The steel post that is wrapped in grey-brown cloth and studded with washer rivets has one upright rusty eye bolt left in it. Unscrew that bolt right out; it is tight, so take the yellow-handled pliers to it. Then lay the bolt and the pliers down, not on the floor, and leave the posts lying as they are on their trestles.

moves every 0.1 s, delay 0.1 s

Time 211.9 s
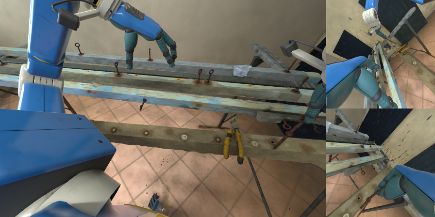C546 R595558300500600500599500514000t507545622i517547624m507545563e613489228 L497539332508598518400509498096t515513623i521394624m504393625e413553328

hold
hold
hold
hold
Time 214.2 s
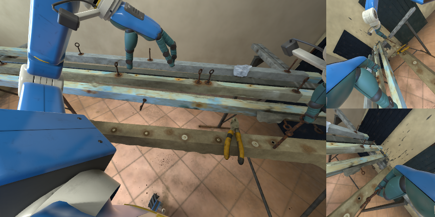C546 R595558300500600500599500513000t508545622i518547624m507545563e614488227 L497539332508598518400509498096t515513623i521394624m504393625e414553328

hold
Rt510507498i497492497m500500499
Rt507503500i495496499
hold
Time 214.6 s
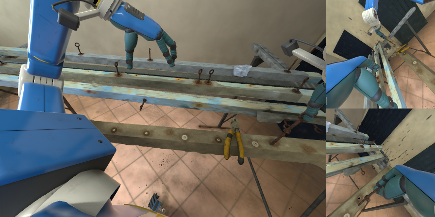C546 R595558300500600500599500513000t512546622i523548625m507545563e614488227 L497539332508598518400509498096t515513623i521394624m504393625e414553328

Rm500500501
Rt509507498i500496498
hold
hold
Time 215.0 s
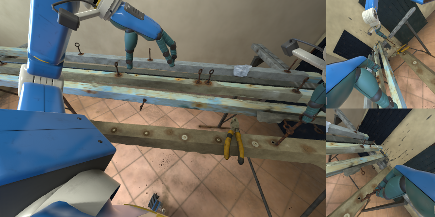C546 R595558300500600500599500513000t510542624i518548625m507545563e614488227 L497539332508598518400509498096t515513623i521394624m504393625e414553328

Ri500497499
hold
hold
hold
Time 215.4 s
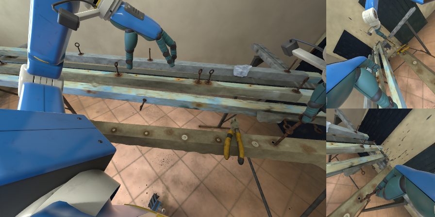C546 R595558300500600500599500513000t510542624i518548625m507545563e614488227 L497539332508598518400509498096t515513623i521394624m504393625e414553328

Rt509508498
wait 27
Rt508509498
hold
hold
Rt508508498
hold
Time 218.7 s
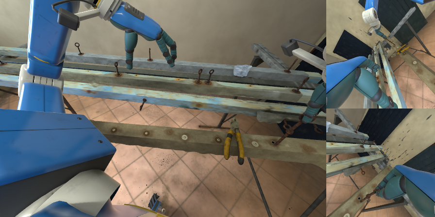C546 R595558300500600500599500513000t510542624i517549625m507545563e614488227 L497539332508598518400509498096t515513623i521394624m504393625e414553328

hold
hold
hold
hold
hold
hold
hold
hold
hold
hold
hold
hold
hold
hold
hold
hold
hold
hold
hold
hold
hold
Rt507508498
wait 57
Rt506508498
hold
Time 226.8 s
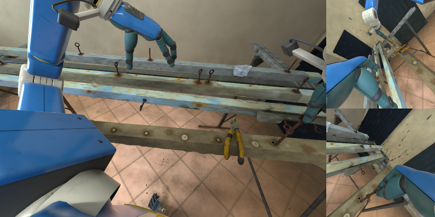C546 R595558300500600500599500513000t509542624i517549625m507545563e614488227 L497539332508598518400509498096t515513623i521394624m504393625e414553328

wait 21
Rt507508498
hold
hold
hold
hold
R509499498503490503500
R518499498506480506500
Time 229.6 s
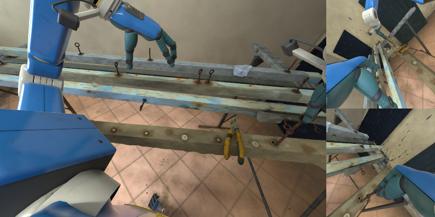C546 R595558300500600500599500513000t509542624i517549625m507545563e614488227 L497539332508598518400509498096t515513623i521394624m504393625e414553328

R525499496507475508500t507509497
R527498495507474508500t507508498
R526499496507474508500t507510497i500495498
R523500498507475507500t507508498i500496499
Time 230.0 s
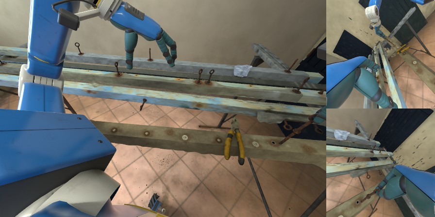C546 R603558300490599506590507542000t509543624i517549625m507545563e623498211 L497539332508598518400509498096t515513623i521394624m504393625e414553328

R515502499505483505500t507510497i501495498
R508503499503490502500t507508498i501496499
R503505500t507508497i501495498
R504505499501499500500t506506499e500501497
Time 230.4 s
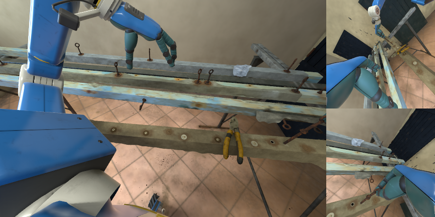C546 R609559300481598509577509563000t509543623i517550625m507545563e627506199 L496539332508598518400509498096t515513623i521394624m504393625e413554328

R510505498
R516505497t506506499i500494498
R519506496i500495498
R520506497t504506498
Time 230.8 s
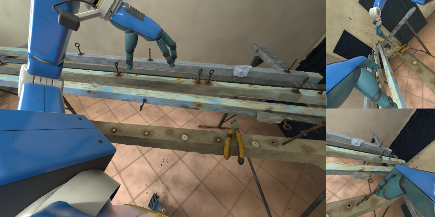C546 R614561299480598510576509565000t510543624i517550625m507545563e628508197 L497539332508598518400509498096t515513623i521394624m504393625e414554328

R519508497t503507498i501494498
R518509497t502507497
R516510497t505508498
R516509497t503508497i501493497
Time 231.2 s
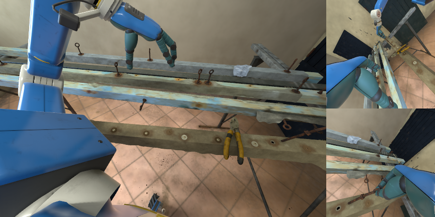C546 R621565299480598510576509565000t511542624i517550625m507545563e628510195 L497539332508598518400509498096t515513623i521394624m504393625e413554328

R510506498t503509497m500500499
R504502498i501493497
Rt502509497
Rt502509497i502492497
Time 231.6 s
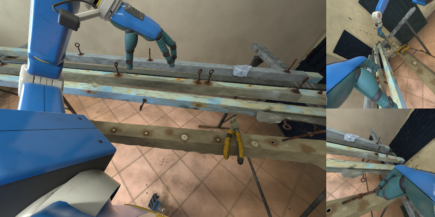C546 R625568298480598510576509565000t511542624i517550625m507545563e629512194 L497539332508598518400509498096t515513623i521394624m504393625e413554328

Rt505509497
hold
hold
R498498500i500492497
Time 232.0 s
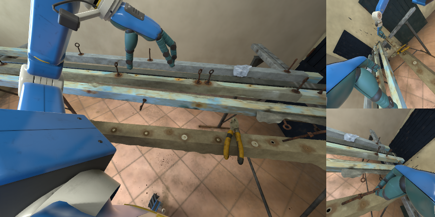C546 R625568298480598510576509565000t512543624i518549625m507545562e629512193 L497539332508598518400509498096t515513623i521394624m504393625e413554328

Rt503506498i499494498
Rt504506498i500494498
Rm500500501
Rt504507498
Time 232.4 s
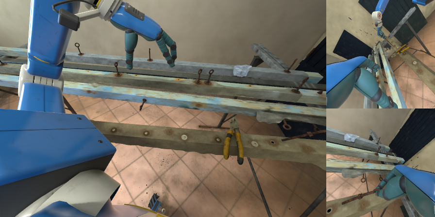C546 R625568298480598510576509565000t511542624i517550625m507545562e629512194 L497539332508598518400509498096t515513623i521394624m504393625e413554328

Ri501495498
hold
hold
hold
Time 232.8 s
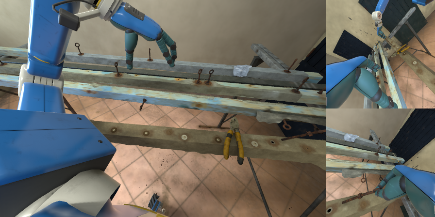C546 R625568298480598510576509565000t512541624i517550625m507545563e629512194 L497539332508598518400509498096t515513623i521394624m504393625e413554328

hold
hold
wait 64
R504503499500495500500
R508508498500490500500
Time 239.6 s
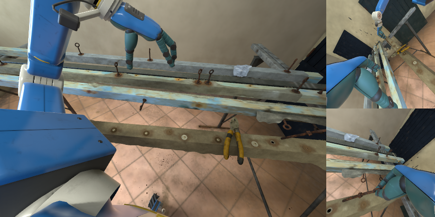C546 R625568298480598510575509565000t512542624i517550625m507545563e629512194 L497539332508598518400509498096t515513623i521394624m504393625e413554328

R512512497500489499500
R512514497500490497500
R511515498501493496500
R510516498501495496500
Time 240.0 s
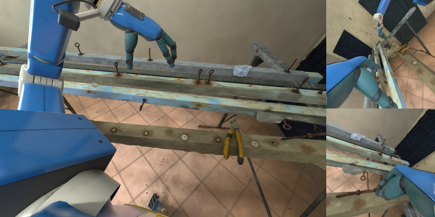C546 R629573298482598506565507575000t512542624i517550625m507545563e629514192 L497539332508598518400509498096t515513623i521394624m504393625e413554328

R509516498500497496500
R507516498500498497500
R506515498501499497500
R505514498
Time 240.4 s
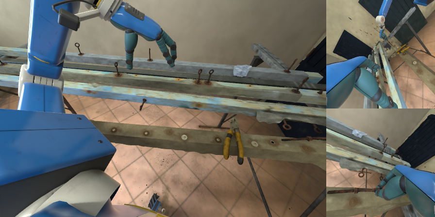C546 R633579297485599506563505578000t512542624i517550625m507545563e630516192 L497539332508598518400509498096t515513623i521394624m504393625e413554328

R502508499500500498500t504508498i501493498
hold
hold
hold
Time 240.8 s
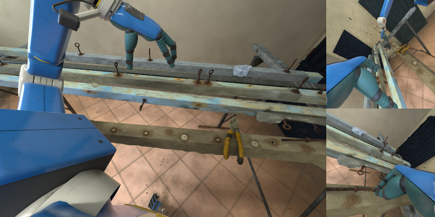C546 R634584297488599506562503578000t512542624i518550625m507545563e630516193 L497539332508598518400509498096t515513623i521394624m504393625e413554328

hold
hold
hold
hold
hold
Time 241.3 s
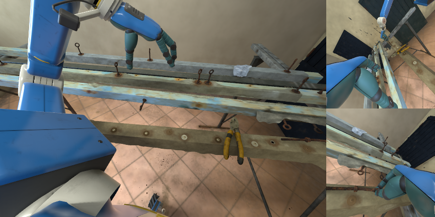C546 R634583297488599506562503578000t513541624i518550625m507545563e630516193 L497539332508598518400509498096t515513623i521394624m504393625e413554328

hold
hold
Ri500494498
hold
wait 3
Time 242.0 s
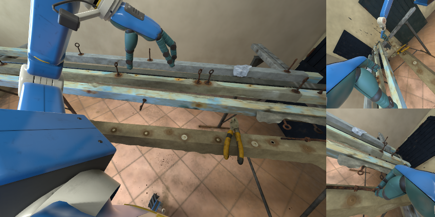C546 R634583297488599506562503578000t512541624i517550625m507545563e630516193 L497539332508598518400509498096t515513623i521394624m504393625e413554328

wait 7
R500501498500497500500
R500503498501494499500
R501504498501493499500
R501504498500493498500e499498501
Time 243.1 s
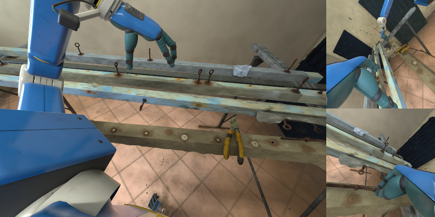C546 R635584297488599506559502580000t512541624i517550625m507545563e630517192 L497539332508598518400509498096t515513623i521394624m504393625e413554328

R501504499500495499500
R500504499500497499500
R499505499500498499500
R499504499500498498500i501493497
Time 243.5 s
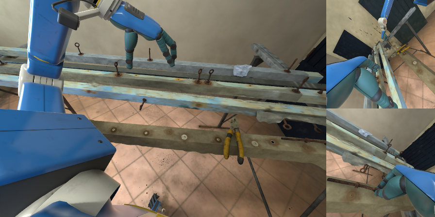C546 R635586297489599506554501584000t513541625i517550625m507545563e630516192 L497539332508598518400509498096t515513623i521394624m504393625e413553328

Rt503510497
R500500499i502492497m500500499
Rt503511497
Ri502491497
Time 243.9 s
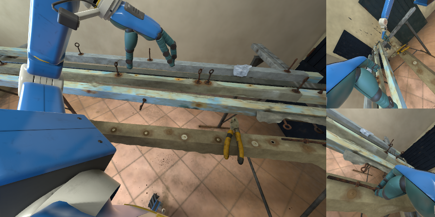C546 R635588297490599505552501585000t513541624i517550625m507545563e630517192 L497539332508598518400509498096t515513623i521394624m504393625e413553328

hold
Ri500490496
hold
Rt502508497i500493497
